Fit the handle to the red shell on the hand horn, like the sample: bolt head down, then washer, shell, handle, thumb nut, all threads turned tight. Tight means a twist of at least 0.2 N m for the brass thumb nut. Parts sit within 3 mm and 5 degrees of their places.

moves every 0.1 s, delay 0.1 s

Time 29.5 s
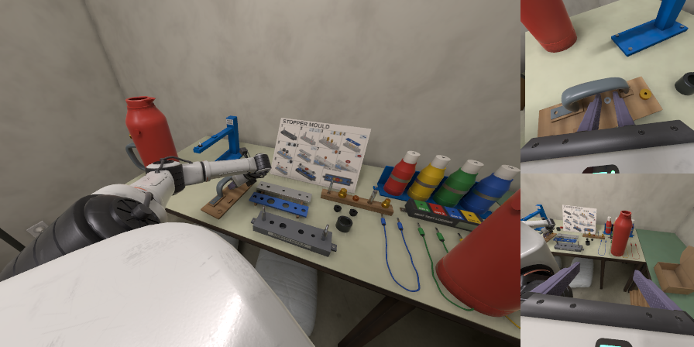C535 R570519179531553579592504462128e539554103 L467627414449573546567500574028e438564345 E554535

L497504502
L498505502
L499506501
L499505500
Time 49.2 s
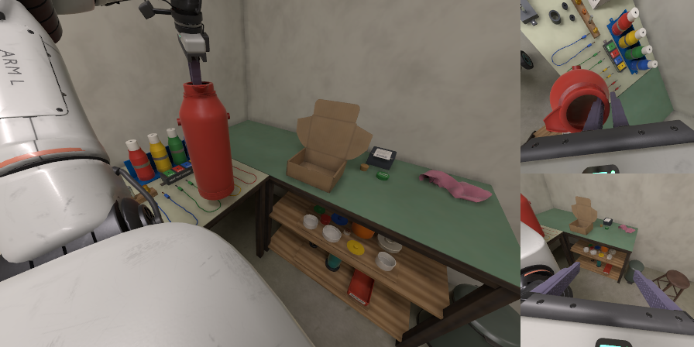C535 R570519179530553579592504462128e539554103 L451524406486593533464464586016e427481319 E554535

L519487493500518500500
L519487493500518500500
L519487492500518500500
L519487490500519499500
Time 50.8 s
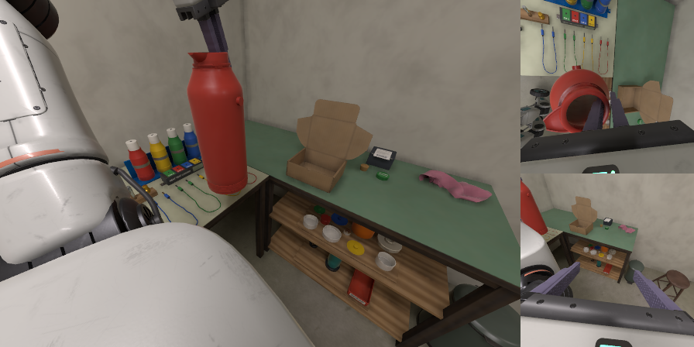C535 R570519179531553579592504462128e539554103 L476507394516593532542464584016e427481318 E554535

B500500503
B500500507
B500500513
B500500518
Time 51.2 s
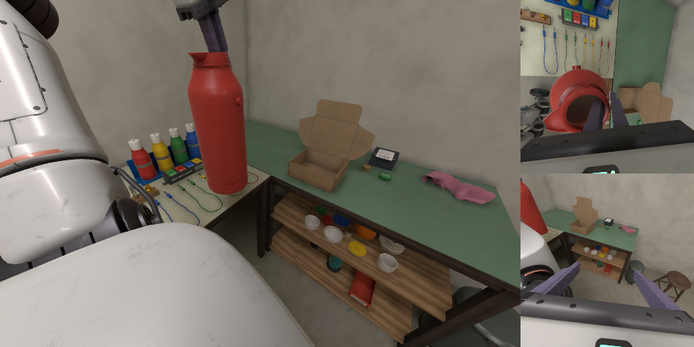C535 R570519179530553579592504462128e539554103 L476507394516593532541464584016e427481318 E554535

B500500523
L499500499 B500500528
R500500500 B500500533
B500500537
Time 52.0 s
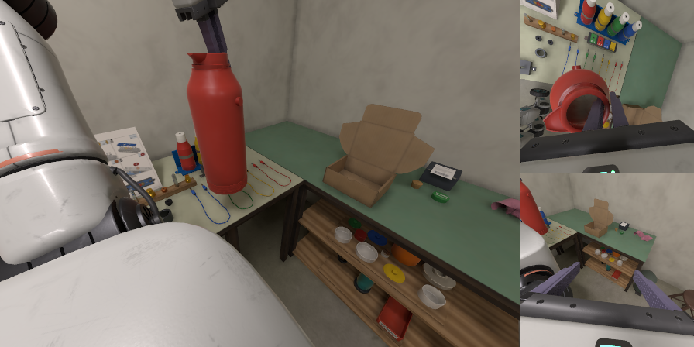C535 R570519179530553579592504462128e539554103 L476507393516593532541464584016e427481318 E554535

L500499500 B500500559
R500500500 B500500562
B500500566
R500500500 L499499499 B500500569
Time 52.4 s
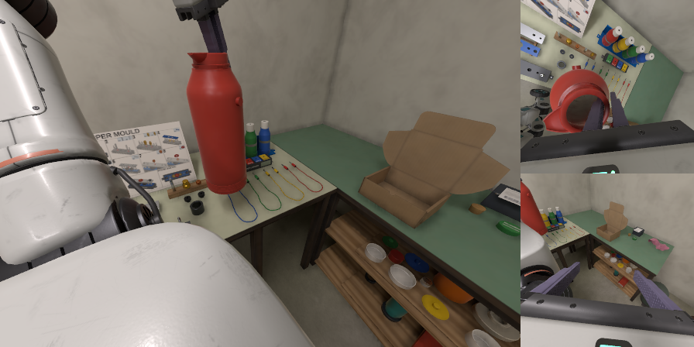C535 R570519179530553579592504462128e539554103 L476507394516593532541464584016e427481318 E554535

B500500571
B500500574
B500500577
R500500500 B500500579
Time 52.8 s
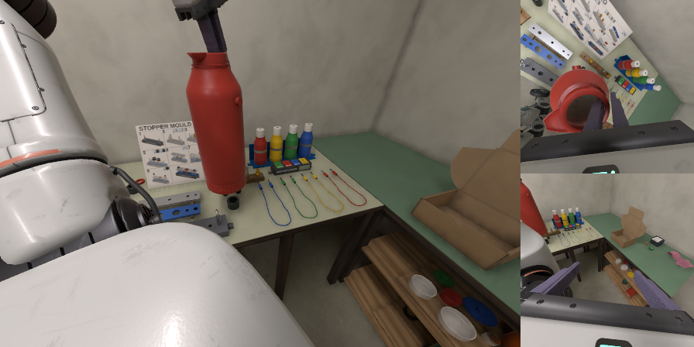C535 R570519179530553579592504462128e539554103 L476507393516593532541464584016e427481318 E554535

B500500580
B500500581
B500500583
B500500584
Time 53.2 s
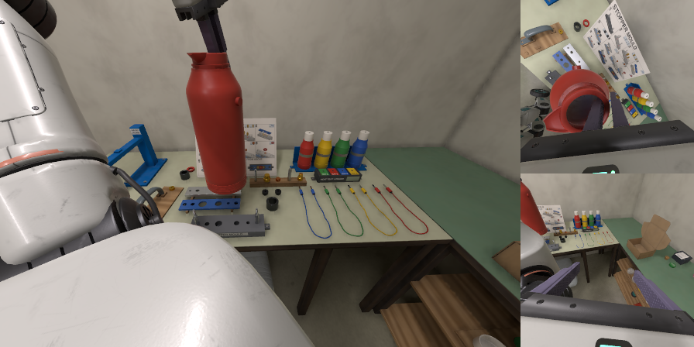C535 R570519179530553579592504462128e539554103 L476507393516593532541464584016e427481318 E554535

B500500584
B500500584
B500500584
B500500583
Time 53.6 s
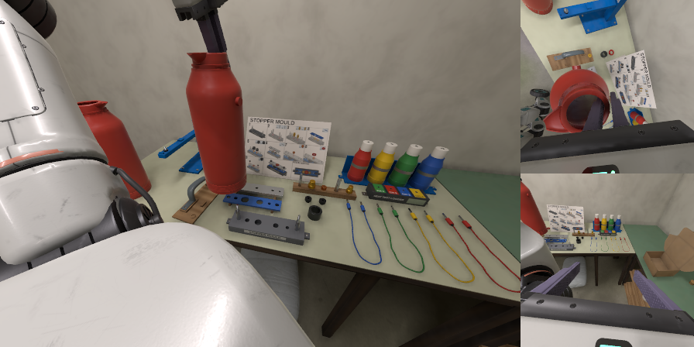C535 R570519179530553579592504462128e539554103 L476507393516593532541464584016e427481318 E554535

B500500582
B500500581
B500500580
B500500578
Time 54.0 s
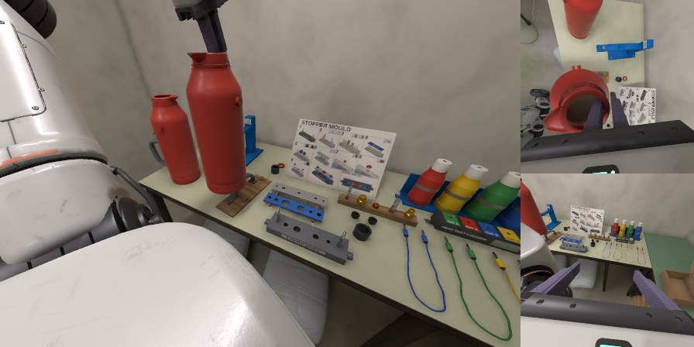C535 R570519179530553579592504462128e539554103 L476507393516593532541464584016e427481318 E554535

B500500576
B500500574
B500500571
B500500568
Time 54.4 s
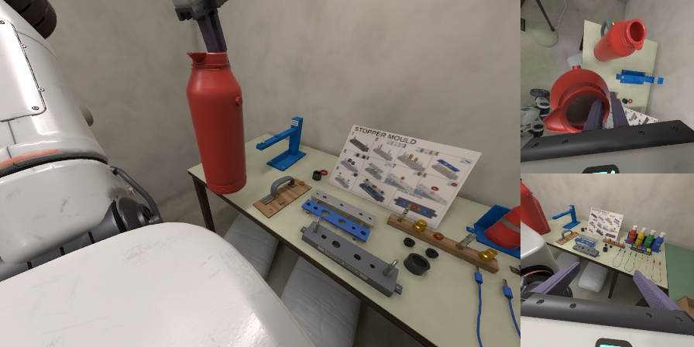C535 R570519179530553579592504462128e539554103 L476507393516593532541464584016e427481318 E554535

B500500565
B500500561
B500500558
B500500554
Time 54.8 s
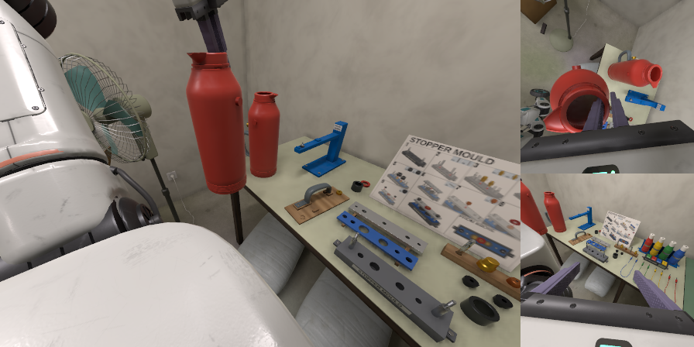C535 R570519179530553579592504462128e539554103 L476507393516593532541464584016e427481318 E554535

R500500499 B500500550
L501499500 B500500545
B500500541
B500500536
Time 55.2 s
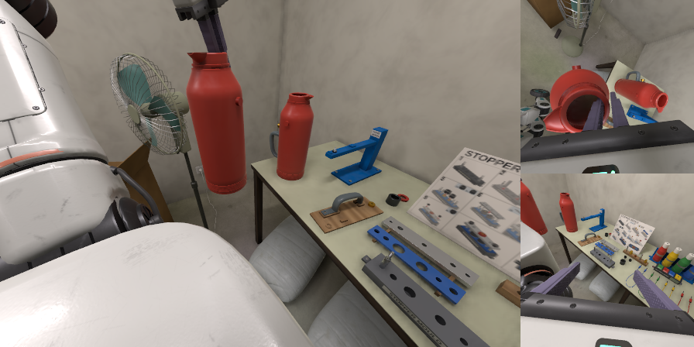C535 R570519179530553579592504462128e539554103 L476507394516593532541464584016e427480318 E554535

B500500531
B500500526
L501500499 B500500522
B500500517
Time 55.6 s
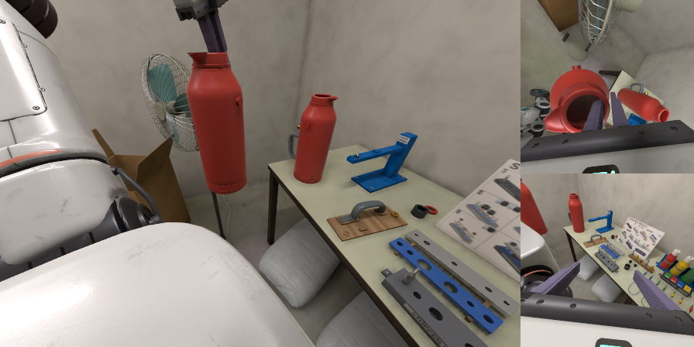C535 R570519179530553579592504462128e538554103 L476507394516593532541464584016e428480319 E554535

R500500499 L501499499499501500500 B500500511
B500500506
hold
hold
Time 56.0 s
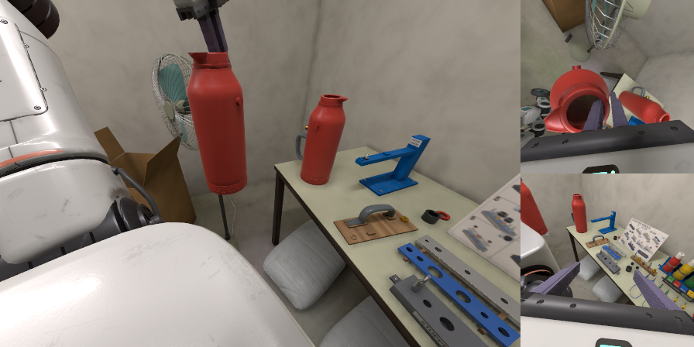C535 R570519179530553579592504462128e539554103 L476507393516594532542465584016e428480318 E554535

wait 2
L507498498501503499500
L515497495503506498500
L523498493505510496500
L529499492506513495500
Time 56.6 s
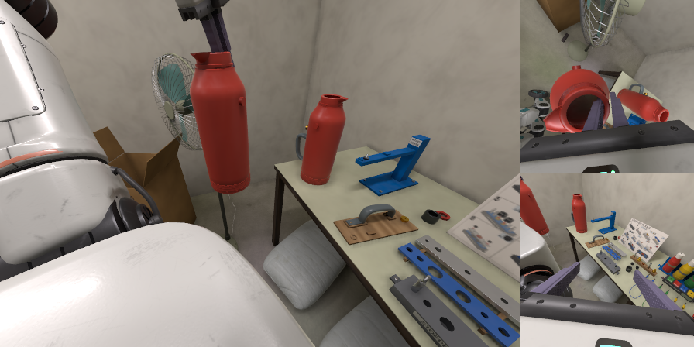C535 R570519179531553579592504462128e539554103 L480506393519592533545462581016e427481318 E554535

L532501493506515495500
L534503494506517495500
L534506496505517494500
L533509498504517494500
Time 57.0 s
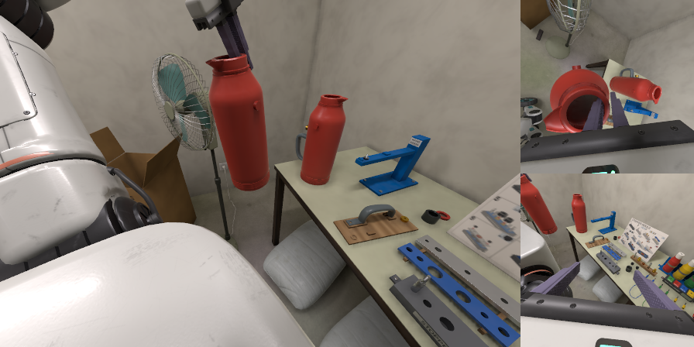C535 R570519179530553579592504462128e539554103 L495508390536586536559449562016e422486321 E554535

L532512499504518495500
L530513500504518494500
L527512501503517493500
L523509501503516492500
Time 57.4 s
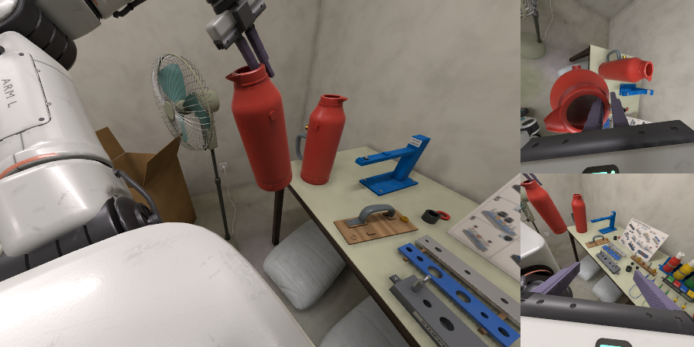C535 R570519179530553579592504462128e539554103 L508512390551580531568440543016e421492326 E554535

L519506502503515491500
L515503501503515489500
L511500501502514488500
L507497502502513487500
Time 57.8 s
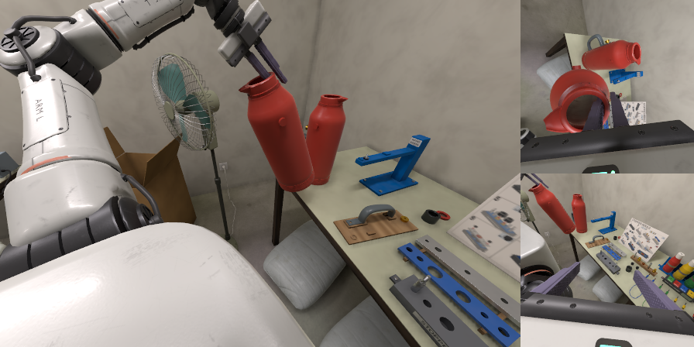C535 R570519179530553579592504462128e539554103 L517516390570569518565427522016e420505334 E554535

L504496502502512486500
L503496501502512485500
L502499499502511485500
L500503497502509485500
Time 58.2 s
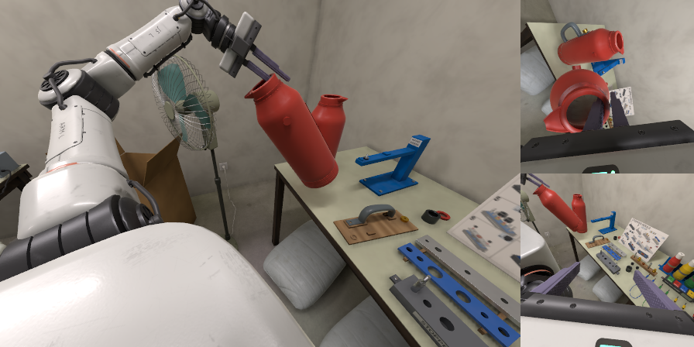C535 R570519179530553579592504462128e539554103 L519515391586551505550414508016e419520339 E554535

L500509494503506484500e507571511
L499514492503504484500e515584509
L498522491502502484500e516584497
L497529486502499483500e512583482
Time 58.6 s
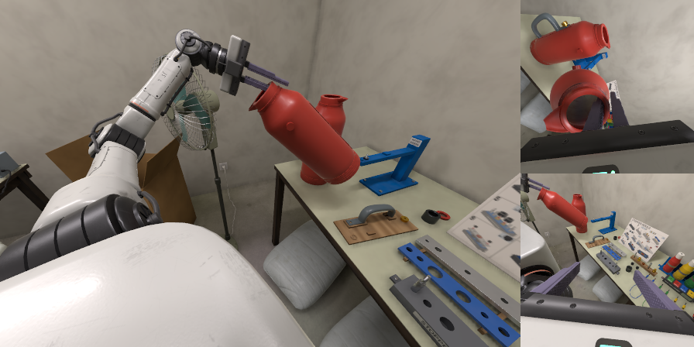C535 R570519179530553579592504462128e539554103 L519520389596529501529404500016e423554341 E554535

L494537483502495484500
L492540482502492484500
L492542482501491485500
L492544481501491486500
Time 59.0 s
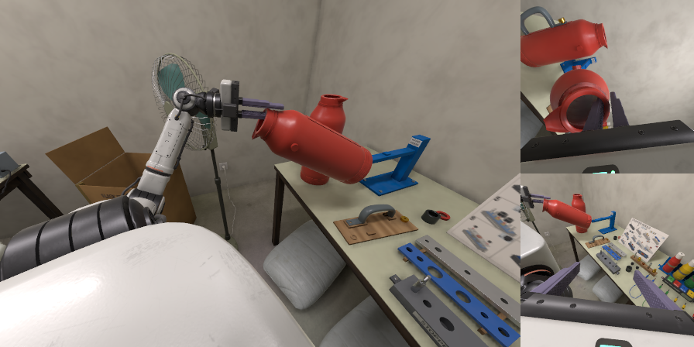C535 R570519179530553579592504462128e539554103 L517537382599506513506400497016e428589321 E554535

L492543480501490487500
L492541481501490488500
L493536484500492490500
L495527488500495492500
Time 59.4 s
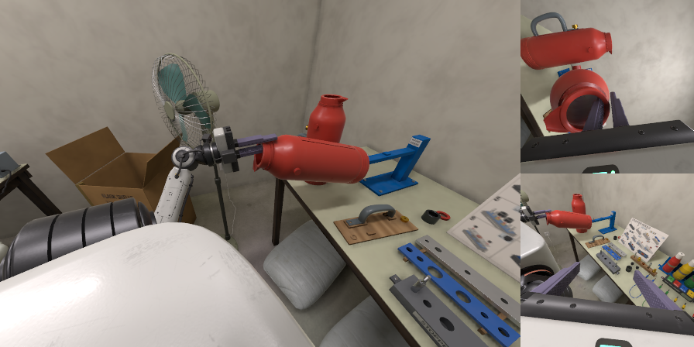C535 R570519179531553579592504462128e539554103 L513554375595489528490401495016e434605297 E554535

L498516492501497494500
L500507496
L500501499
hold
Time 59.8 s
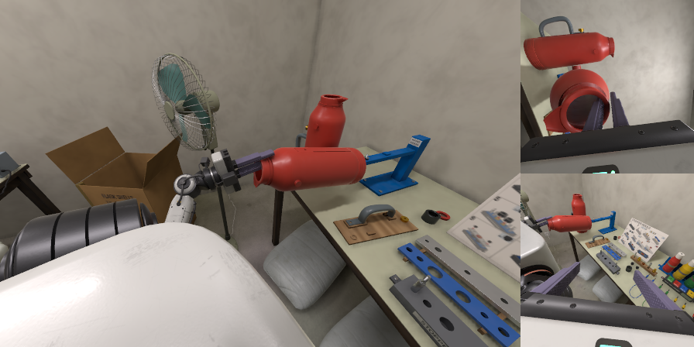C535 R570519179530553579592504462128e539554103 L512562371592481534483402494016e440610283 E554535

L500499500
L504500501
L512501504501500497500
L521502508501500496500
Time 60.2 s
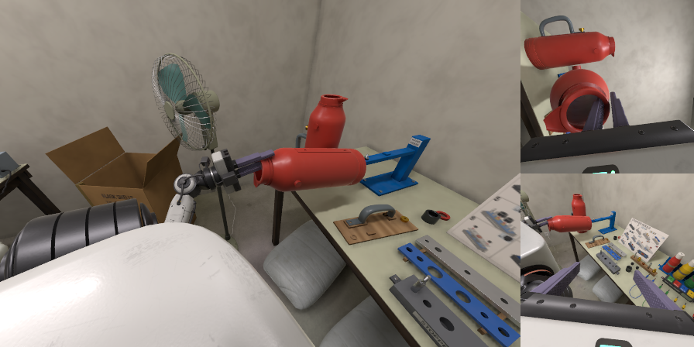C535 R570519179531553579592504462128e539554103 L513563372593482533483402494016e441610284 E554535

L529504511501500496500
L535506512501500497500e525504512
L537507513501500497500e528503512
L537508513501501496500e529501511
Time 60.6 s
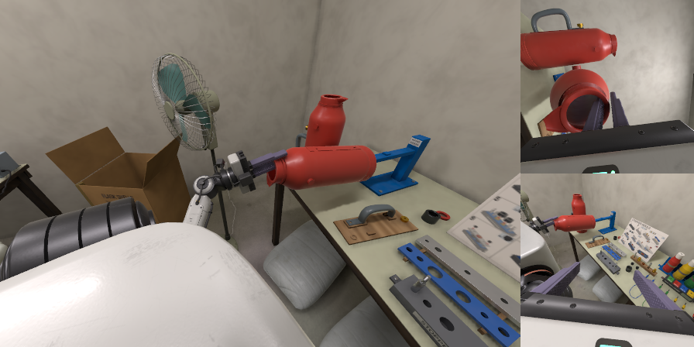C535 R570519179531553579592504462128e539554103 L527565376592478533479403492016e451612288 E554535

L537509513501500496500e529500510
L538510513501500497500e530500510
L537509513502500497500e531498510
L537509513502500496500e531496510
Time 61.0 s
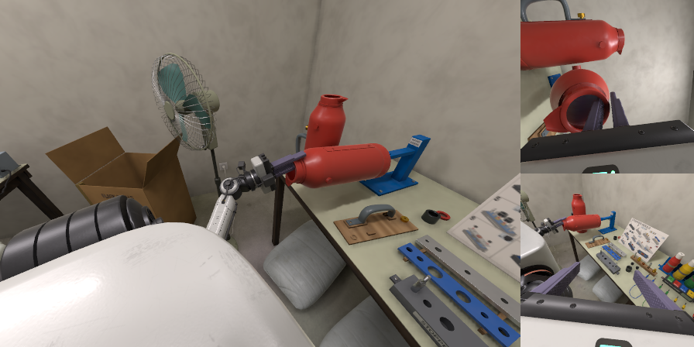C535 R570519179531553579592504462128e539554103 L543569382591473532475404491016e464612293 E554535

L537510513501500496500e531495510
L536509513500500496500e529494510
L533508512501500497500e527493510
L528508510501500498500e524492509
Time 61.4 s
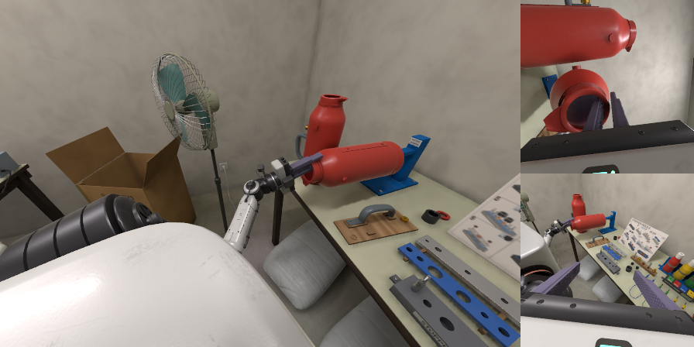C535 R570519179531553579592504462128e539554103 L560574388589468532470405490016e477609298 E554535

L524506508501500498500e520492508
L523505508e519492508
L522506508500500498500e519491508
L522506508500500497500e518490509
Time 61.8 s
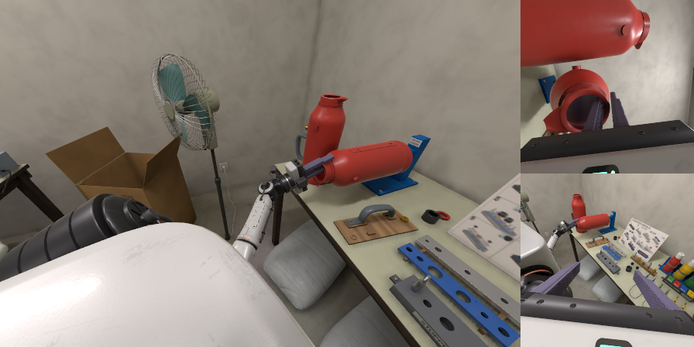C535 R570519179531553579592504462128e539554103 L570577392589467532469406488016e483606301 E554535

L522505508e517489510
L521505507e516489510
L518504506501500498500e515489510
L514503504e512492508
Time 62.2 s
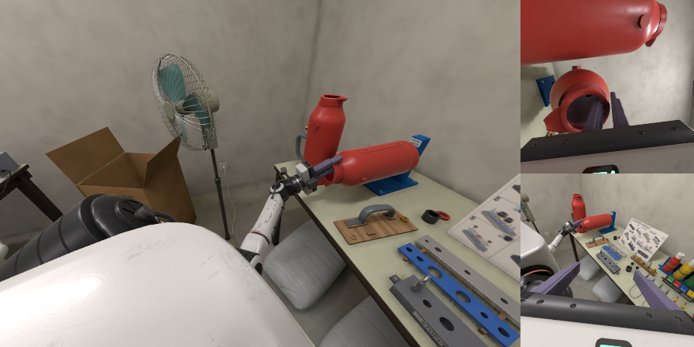C535 R570519179530553579592504462128e539554103 L580580395588465532467406489016e490602305 E554535

L507501502e506496504
Le502499501
hold
hold
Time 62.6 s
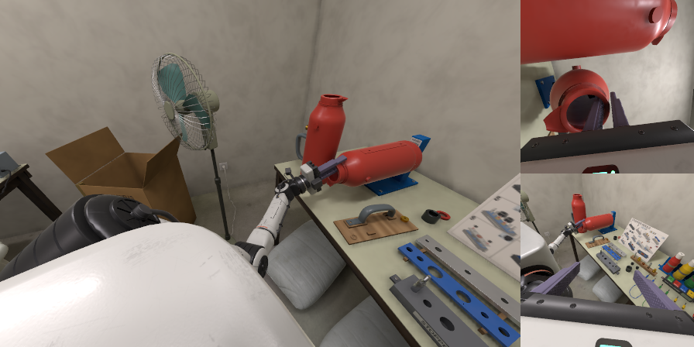C535 R570519179531553579592504462128e539554103 L583581397588465532467406488016e493600307 E554535

hold
hold
hold
L499498499
hold
L499498499
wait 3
L500501500
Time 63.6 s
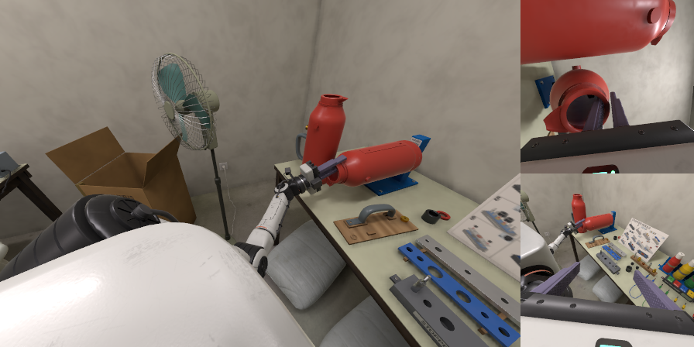C535 R570519179530553579592504462128e539554103 L583581397588465532467406488016e493600307 E554535

L500503500501501499500
L499503500
L499503500
L500504500
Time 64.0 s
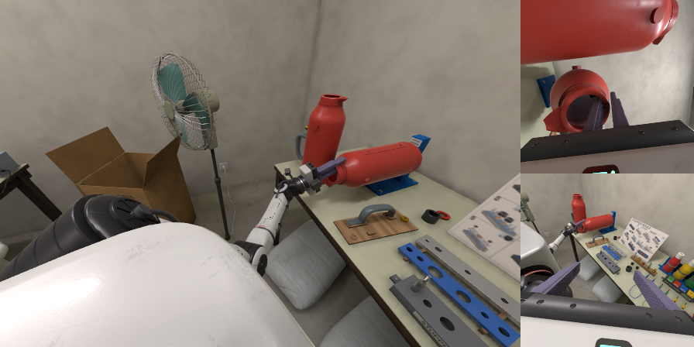C535 R570519179530553579592504462128e539554103 L583583397588465531467406488016e493599308 E554535

L500505500
L500504500
L500504499
L500504499
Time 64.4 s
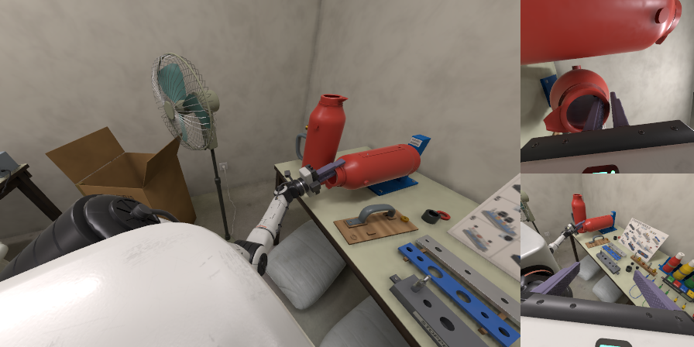C535 R570519179530553579592504462128e539554103 L583585397588465531467406488016e493599308 E554535

L500504500
L499503500
L499501500
hold
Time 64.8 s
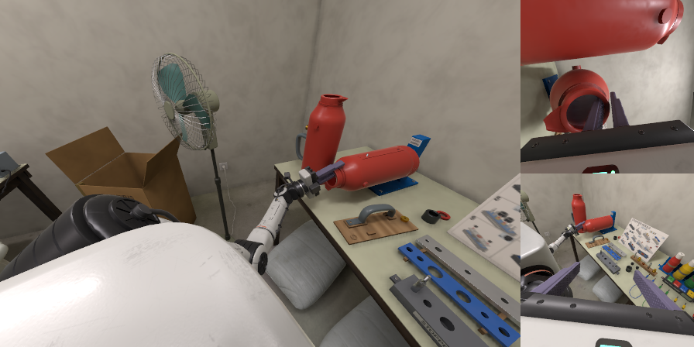C535 R570519179530553579592504462128e539554103 L583587397588465531467406488016e493599308 E554535

hold
L500499499500500499520
L500500499500500500500
hold
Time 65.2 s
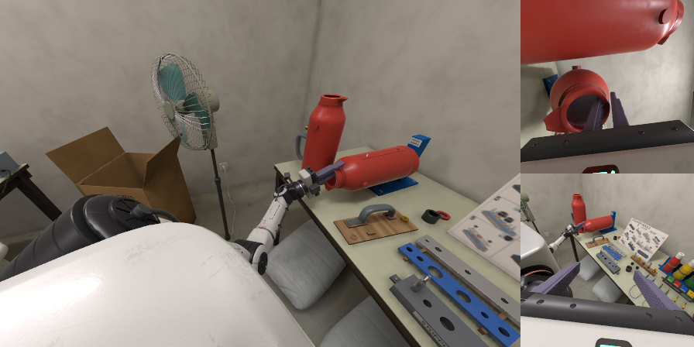C535 R570519179530553579592504462128e539554103 L583587397588465531467406488016e493599308 E554535

hold
hold
hold
hold
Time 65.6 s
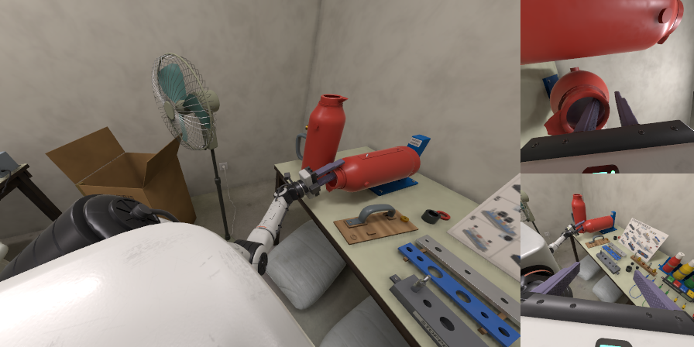C535 R570519179530553579592504462128e539554103 L583587397588464531467407488036e493599308 E554535

L495502498
L487505496
L481508493
L476509492500500500519e488510488
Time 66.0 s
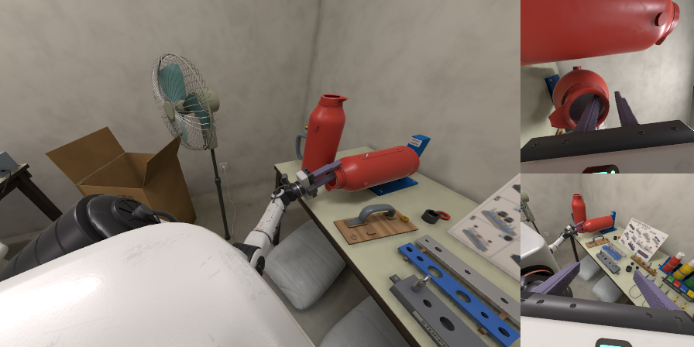C535 R570519179530553579592504462128e539554103 L578589395588465531467406488036e490602306 E554535

L474508491501501501500e486510487
L473506491501501504500
L473502490502501508500
L473496489504502512500
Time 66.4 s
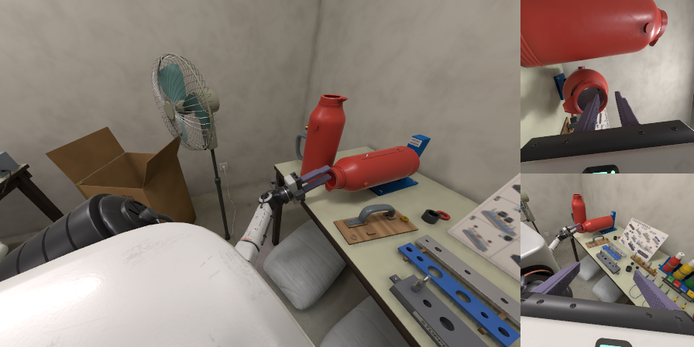C535 R570519179530553579592504462128e539554103 L566592391591470529473405487055e481607300 E554535

L473493488504502515500
L473492488504502516500
L473492487505503516500e461501503
L474492488505503516500e464498506
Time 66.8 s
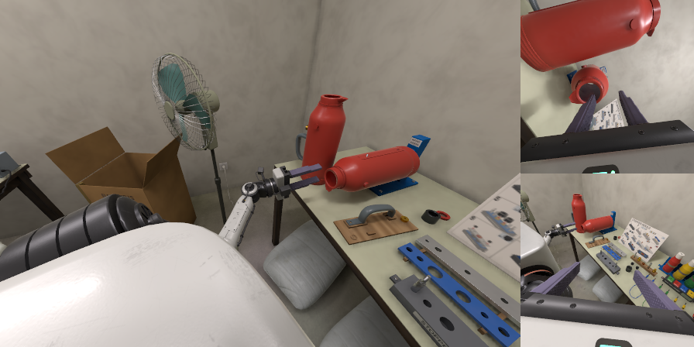C535 R570519179530553579592504462128e539554103 L554589385596492525497402481055e462610300 E554535

L475493488504502516500
L476494488505502516500
L476495488505503516500
L477495489505503517500
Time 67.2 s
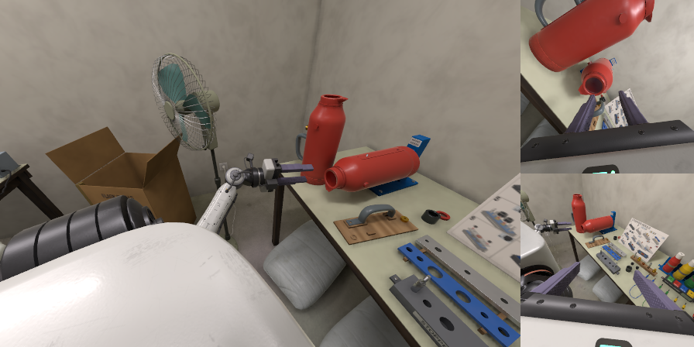C535 R570519179530553579592504462128e539554103 L543586380596515522521406473055e447607304 E554535

L478496489505502517500
L478496488505502516500
L479496489505503515500
L480497490505503514500
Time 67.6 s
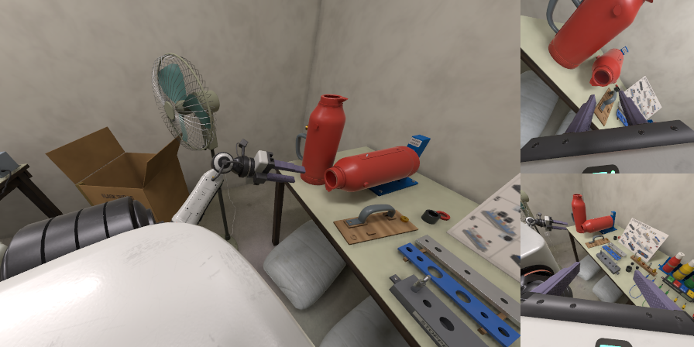C535 R570519179530553579592504462128e539554103 L533584375590537521542416465055e435600310 E554535

L484498492504502512500e487489510
L489497494503501509500
L494498496501501506500
L497500499
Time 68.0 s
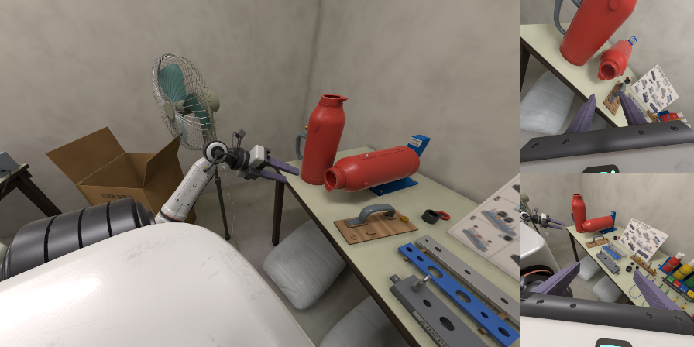C535 R570519179530553579592504462128e539554103 L528583372585548522553425461055e431597313 E554535

hold
L500500500
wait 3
L501501500
hold
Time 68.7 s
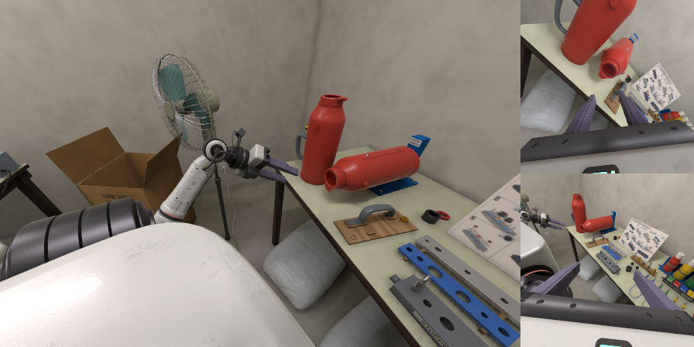C535 R570519179530553579592504462128e539554103 L527583372585549521553425461055e430596314 E554535

hold
hold
B501500496
B504500487
B508500474
